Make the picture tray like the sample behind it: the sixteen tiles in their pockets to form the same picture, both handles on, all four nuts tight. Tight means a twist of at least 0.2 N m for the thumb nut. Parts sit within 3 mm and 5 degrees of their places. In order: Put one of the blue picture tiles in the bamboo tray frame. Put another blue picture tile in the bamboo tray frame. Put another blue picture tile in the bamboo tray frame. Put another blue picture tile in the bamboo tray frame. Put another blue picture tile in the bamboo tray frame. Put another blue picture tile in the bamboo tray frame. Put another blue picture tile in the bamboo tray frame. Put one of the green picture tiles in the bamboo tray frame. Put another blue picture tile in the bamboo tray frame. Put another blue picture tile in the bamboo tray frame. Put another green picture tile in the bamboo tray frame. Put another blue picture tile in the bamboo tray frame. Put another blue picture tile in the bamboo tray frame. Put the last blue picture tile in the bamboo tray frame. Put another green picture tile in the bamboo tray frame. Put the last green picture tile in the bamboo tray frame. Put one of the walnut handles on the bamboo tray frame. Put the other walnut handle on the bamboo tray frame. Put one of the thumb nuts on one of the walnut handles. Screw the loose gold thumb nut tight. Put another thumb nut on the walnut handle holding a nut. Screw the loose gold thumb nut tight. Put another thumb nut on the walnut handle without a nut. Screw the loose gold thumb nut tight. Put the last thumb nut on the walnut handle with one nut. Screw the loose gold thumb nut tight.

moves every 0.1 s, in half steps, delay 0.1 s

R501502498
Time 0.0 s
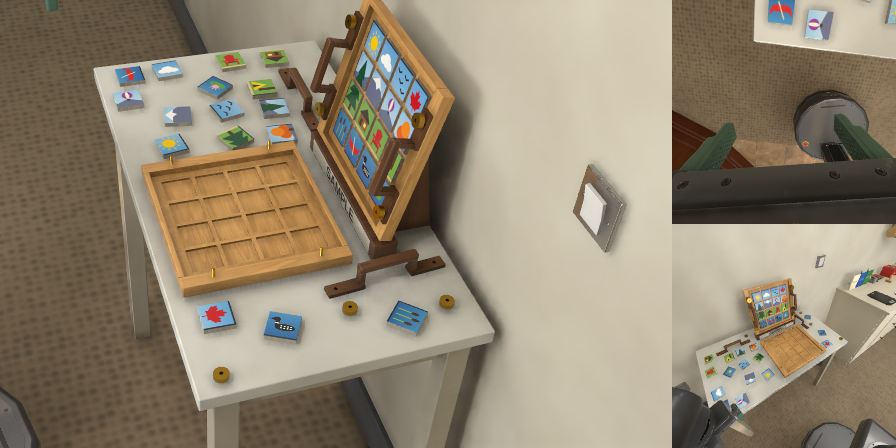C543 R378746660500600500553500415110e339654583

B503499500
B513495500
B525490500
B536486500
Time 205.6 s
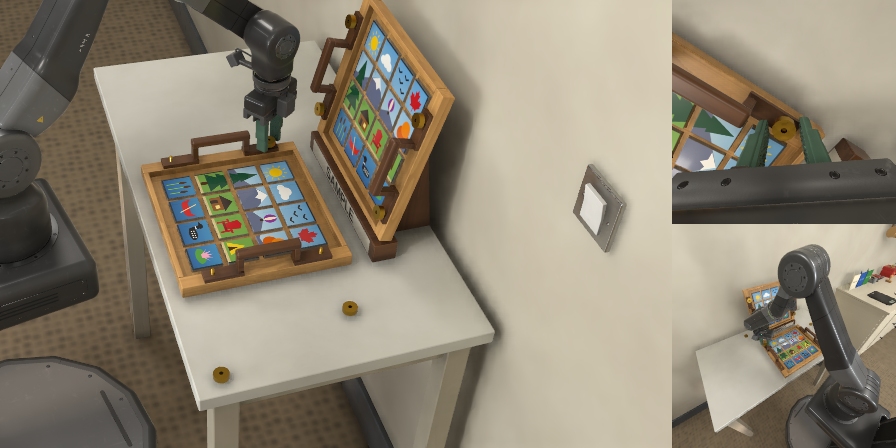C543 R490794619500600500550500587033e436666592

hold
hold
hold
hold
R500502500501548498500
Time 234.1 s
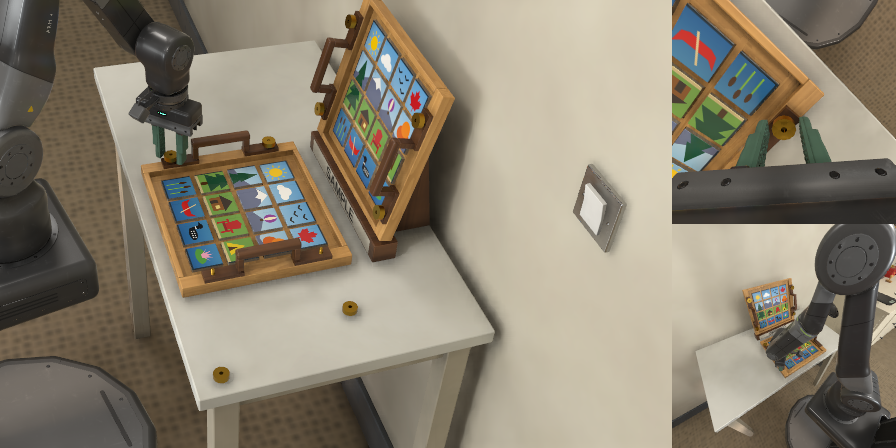C543 R446794603500600500407500538033e411652583

R499504497500492500500
R499504497500452500500
R500504500500410500500
R500504500500392500500
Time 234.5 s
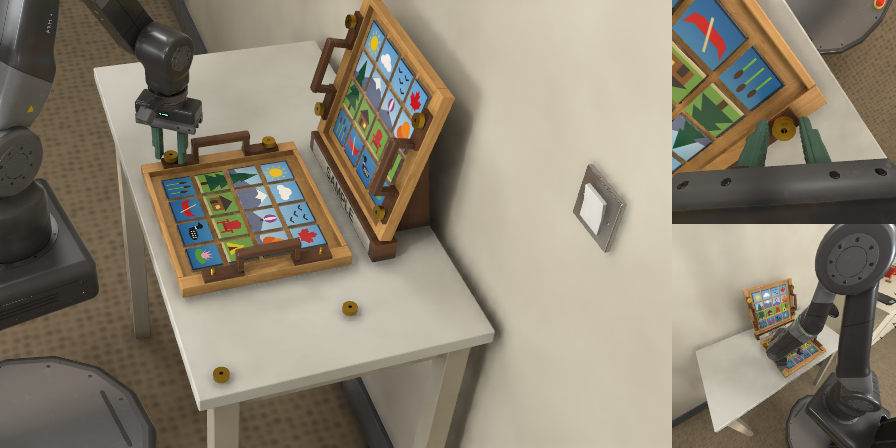C543 R446794603500600500401500513033e411652583

R500504500500388500500
R500504500500388500500
R500504500500390500500
R498504499500390500500
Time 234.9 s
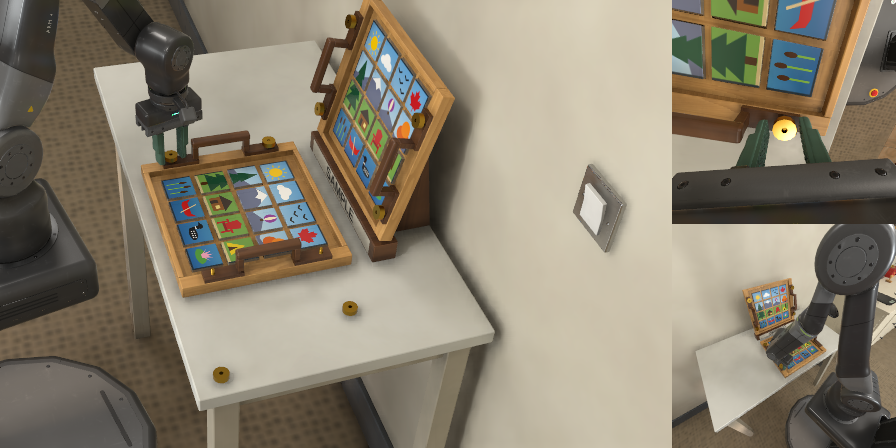C543 R446794603500600500425500434033e411652583

R498502499499388502500
R500502500499388502500
R501504498500390500500
R501504498500390500500
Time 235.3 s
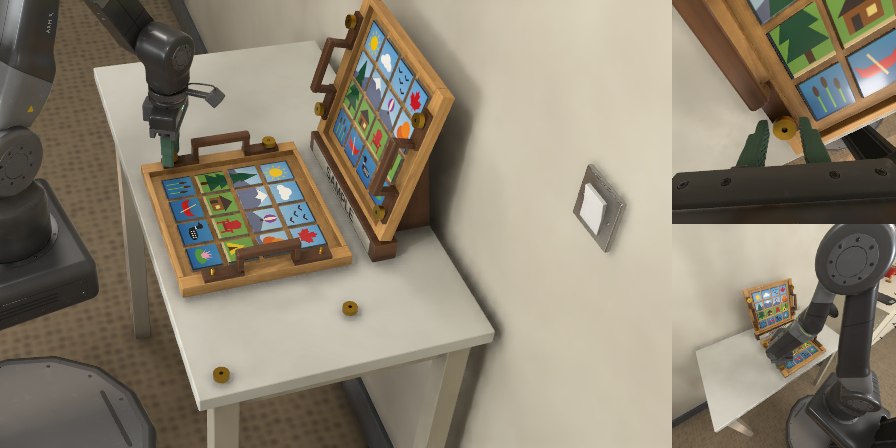C543 R446793603500600500501500400033e411652583

R500504500500388500500
R500504500500388500500
R498504499500390500500
R498504499500390500500
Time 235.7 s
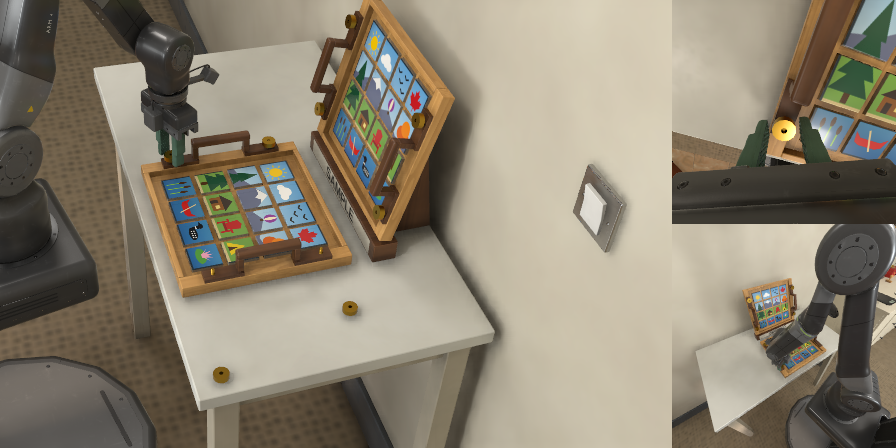C543 R446794603500600500576500435033e411652583

R500504500500388500500
R500504500500388500500
R501504498500390500500
R501504498500390500500
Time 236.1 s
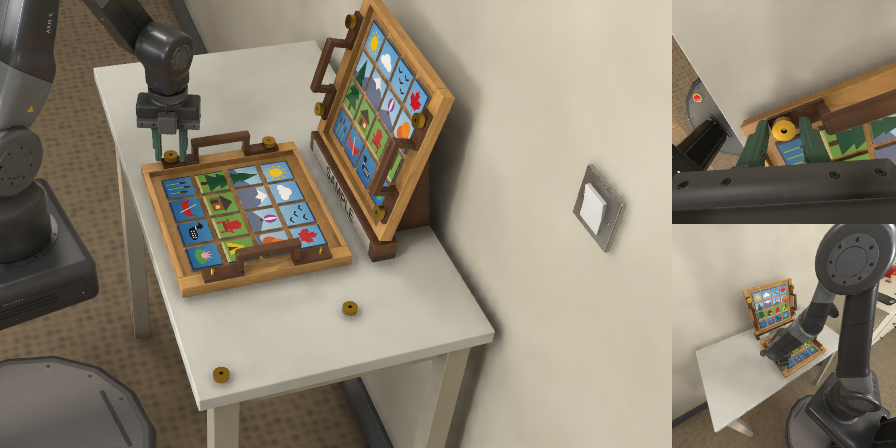C543 R445794603500600500599500515033e411652583

R500504500500388500500
R500504500500388500500
R498504499500390500500
R498504499500390500500
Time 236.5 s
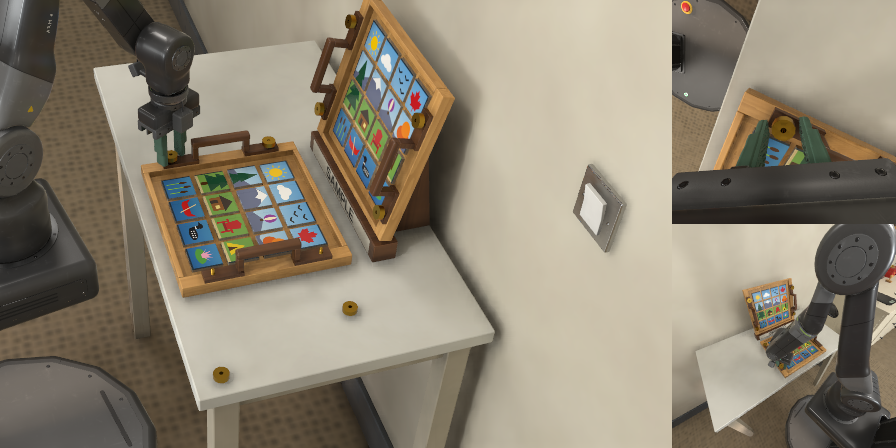C543 R446794603500600500553500585033e411652583

R500504500500388500500
R500504500500388500500
R500504500500398500480
R501502498500438500500
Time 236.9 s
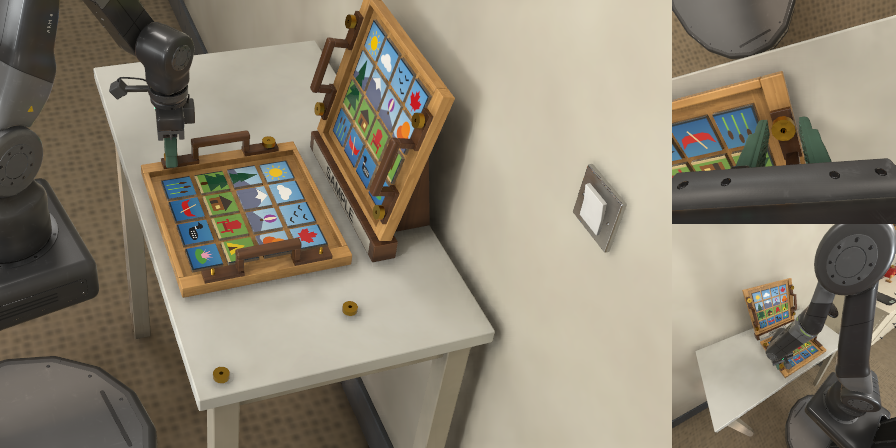C543 R445794603500600500471500596033e411652583

R501502498500478500500
hold
hold
hold
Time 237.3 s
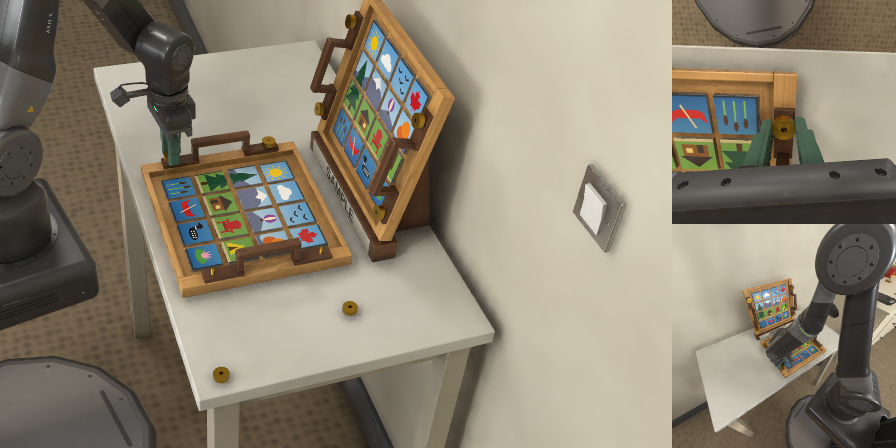C543 R446793603500600500454500589024e411652583

hold
hold
R500504500500548500500
R500504500500596500500
R500504500500610500500
